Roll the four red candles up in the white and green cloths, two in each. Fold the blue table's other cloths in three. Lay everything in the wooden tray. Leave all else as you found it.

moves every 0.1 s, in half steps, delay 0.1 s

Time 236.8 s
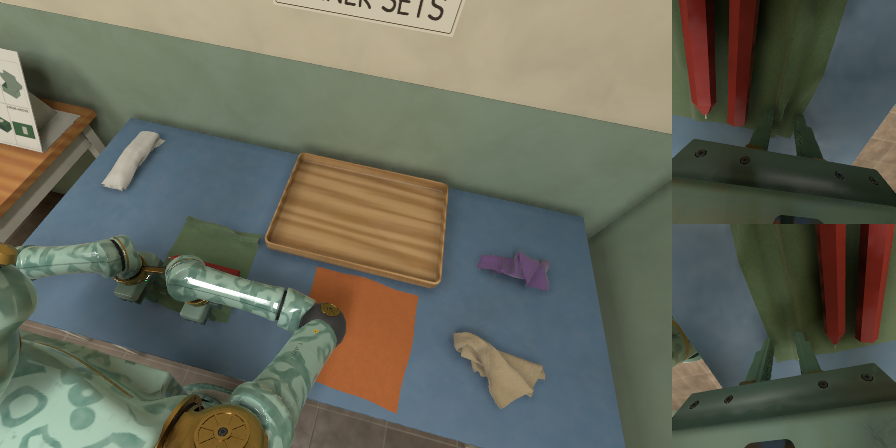C557 R435716318500600500523500597030e503670298 L395718329500600500477500403029e323672324

R502504499 L500504500
R502506499 L500504500
R499506498 L500504500
R499504498
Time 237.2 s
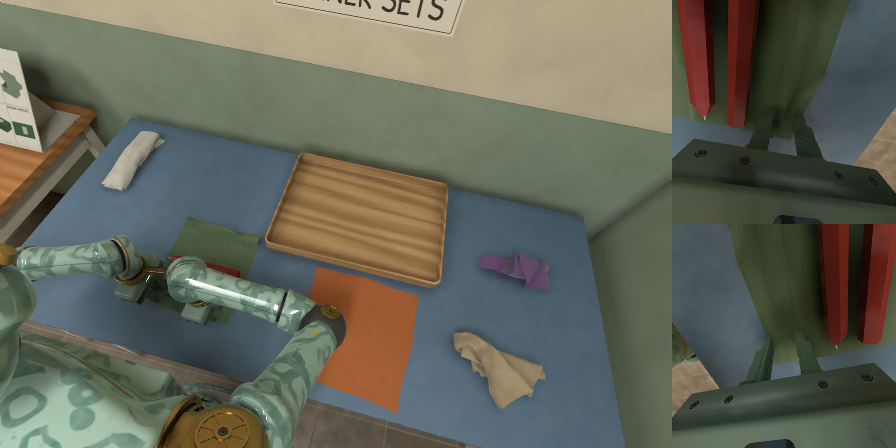C557 R435717318500600500523500597030e503671297 L395719329500600500477500403029e323672323

R500504500500500500497
R500506500
hold
R501504502500500500497 L500504500500500500496
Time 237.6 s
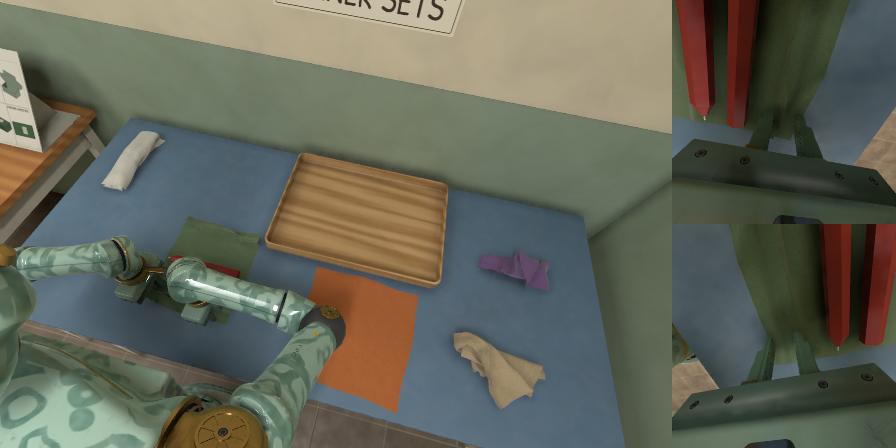C557 R435717318499600500523500597027e503671297 L395719329500600500477500403029e323672323

hold
hold
hold
R502504503502500499496 L501504502500500500495
hold
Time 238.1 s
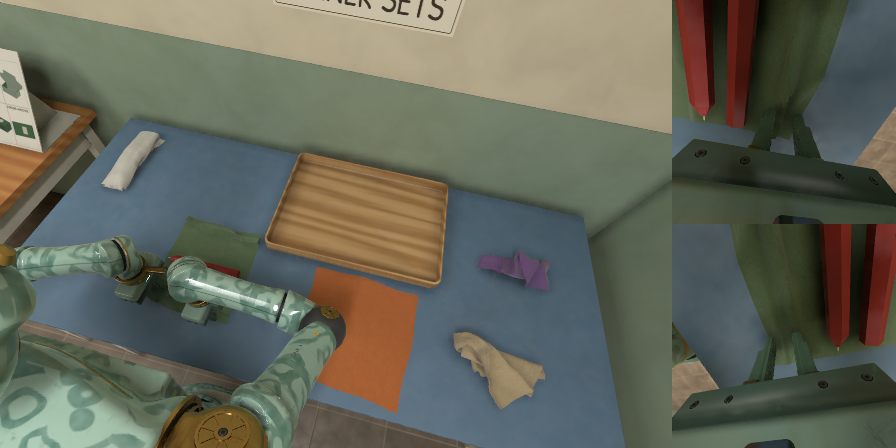C557 R435717318499600500523500597025e503671297 L395719329500600499477499403025e323672323

hold
hold
R501504502500500500496 L500504503502500499496
R501504504
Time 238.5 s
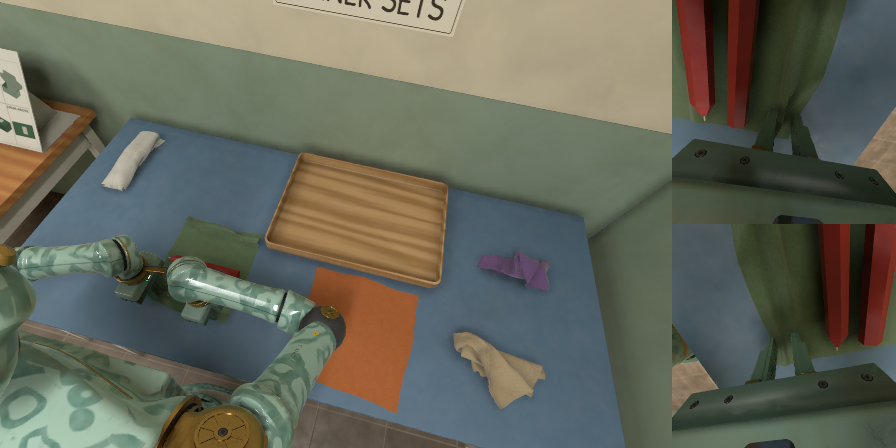C557 R435717318499600500523500597017e503671297 L395719330500600499477499403017e323672323

R501504504502500499497 L500504503
hold
R501506502500500500497 L500504503500500500496
hold
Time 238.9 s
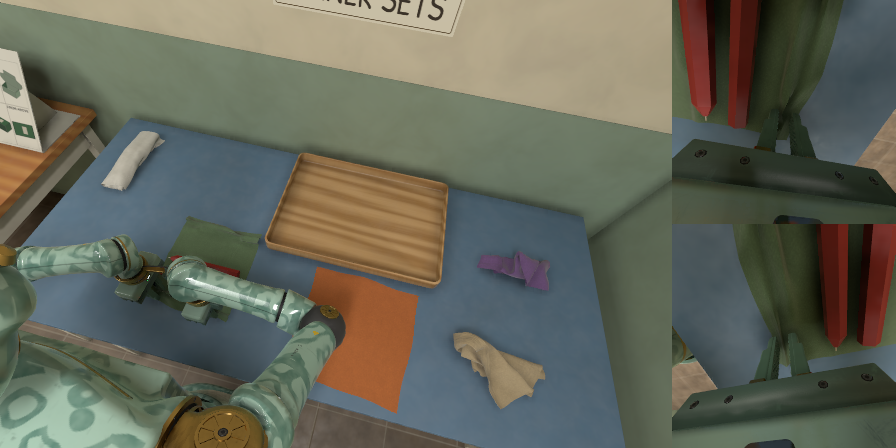C557 R435717319499600500523500597012e503671297 L395719330501600499477499403013e323672323

R502504503 L500504503500500500497
hold
R501504502502500499497 L501504502501500502497
R501504502 L501504502
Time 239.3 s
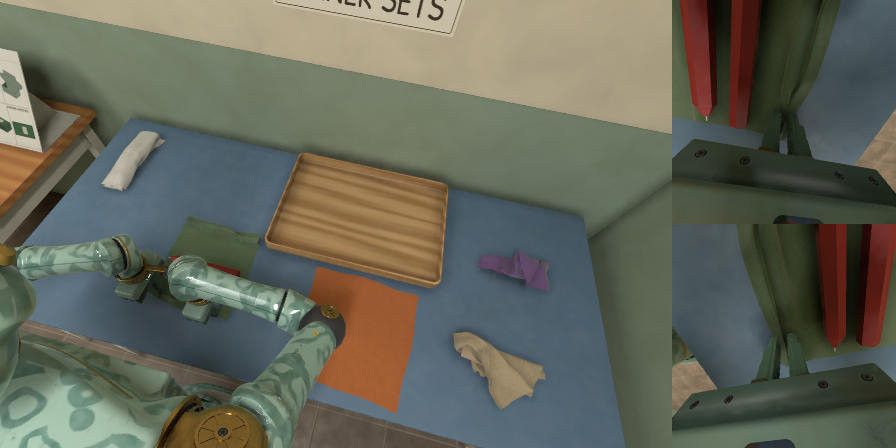C557 R435717319499600500523500597008e503671297 L395719330500600499477499403005e324672324

L500504503500500500504
hold
R501504502500502500497 L501504502500500500497
R502506503 L500504500500500500497
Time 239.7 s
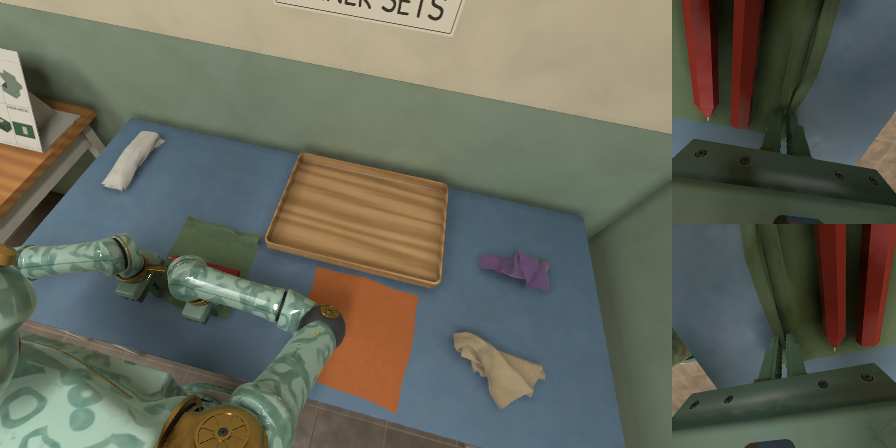C557 R435717319500600500523500597002e503671297 L395719330500600499477499403002e324672324

R502504503500500500505 L500504500500500500505
hold
R501506502500500500497 L500504500500500500495
L500504503
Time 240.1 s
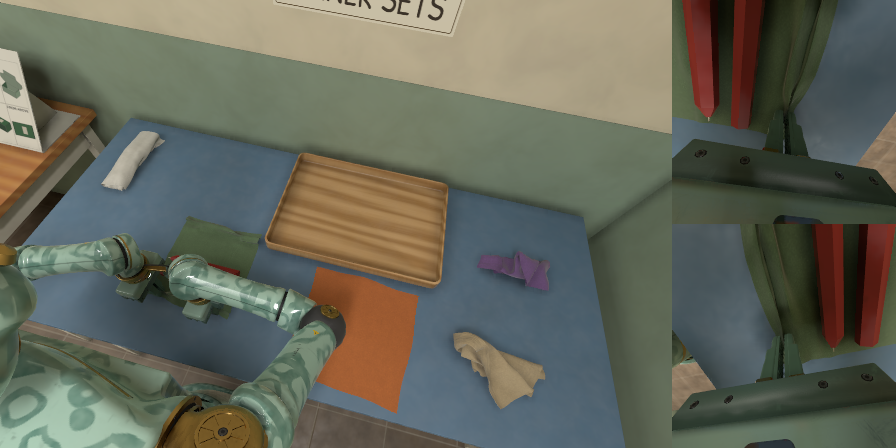C557 R435717319499600500523500597002e503671297 L395719331500600500477500403002e324672324

R501504502
hold
hold
R501504502502500499506
hold
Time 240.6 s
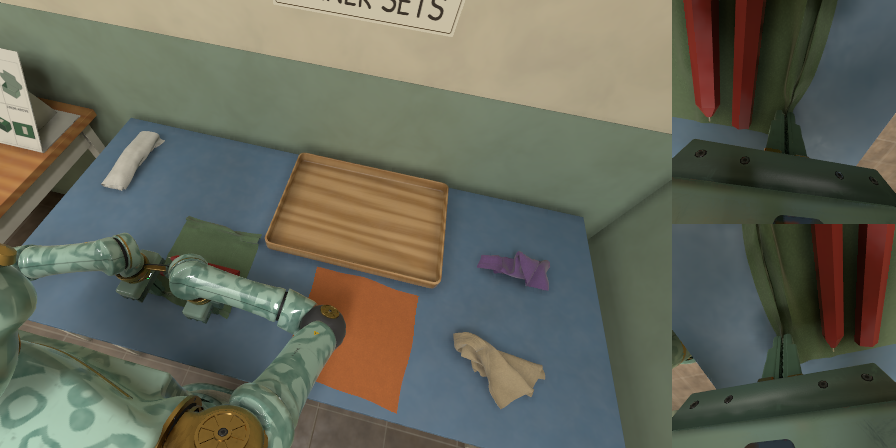C557 R435717320499600500523500597002e503671297 L395719331500600499477500403002e324672324

hold
L500506500
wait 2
R501498502 L501500502
R502490503 L500492503
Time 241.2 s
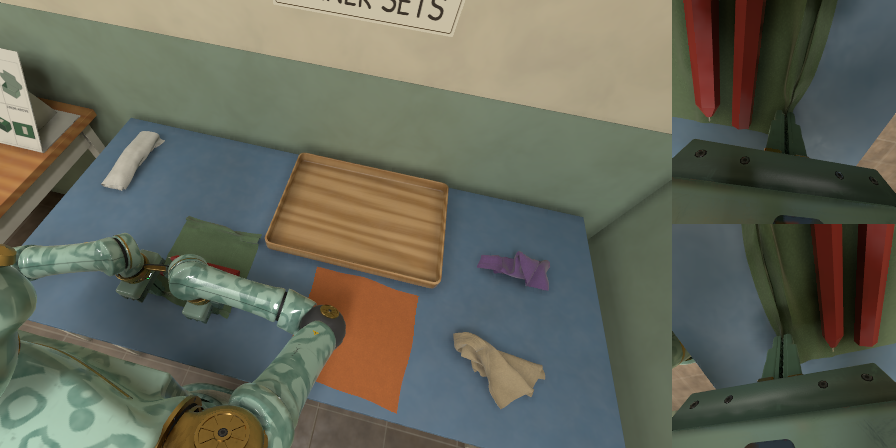C557 R435717320500600500523500597002e503671297 L395719331500600500477500403002e324672324

R503480508 L501482504
R503472510497500500500 L502476506
R502472513 L503476508
R502474516496500501500 L503478510498500501500
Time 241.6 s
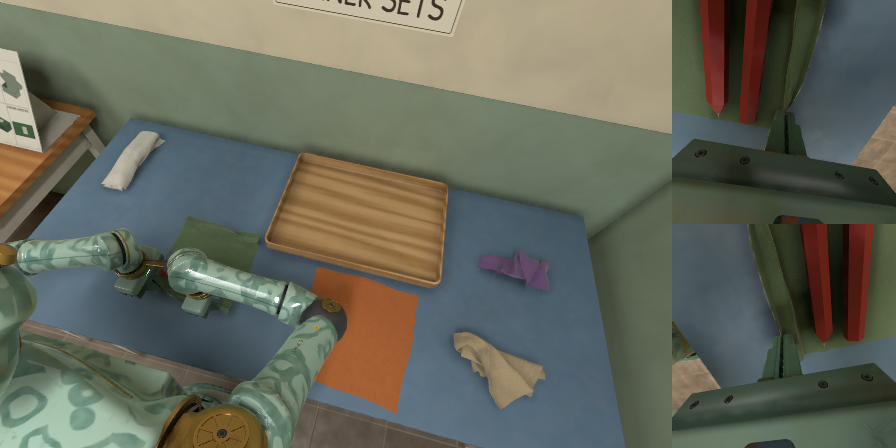C557 R436712322500600499523501597002e504667301 L396715332500600500477500403002e324669327

R504476519494500502500 L503478515494500502500
R507478522493500500500 L505478516492500503500
R506482525493500500500 L504480519491500502500
R506486525491500502500 L505484521491500502500
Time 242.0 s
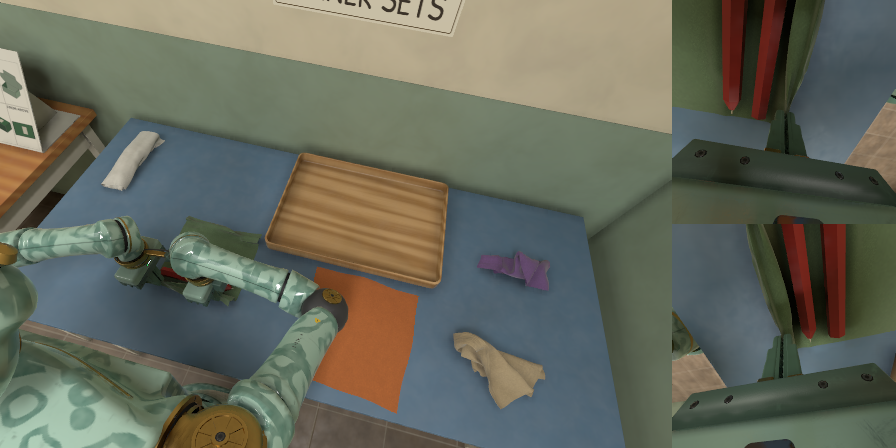C557 R437708326499600495523505597002e504663303 L396711336499600496477495403002e326666330

R506490525491500502500 L507488522491500502500
R506494525490500503500 L507494522491500502500
R506498525490500503500 L505496524490500503500
R505498526488500504500 L506496525488500504500
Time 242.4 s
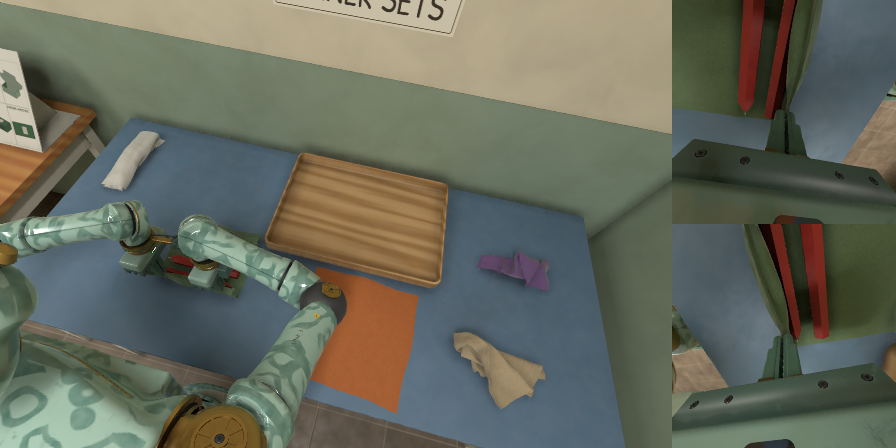C557 R438706332498599488523513596002e503660305 L398709341497599488477488403002e328663333

R506498528488500504500e486500505 L506496528487500502500
R507498527488500504500 L506498528488500501500
R506500525490500503500 L506498525490500503500
R507500527490500503500 L506500525490500503500e524498509
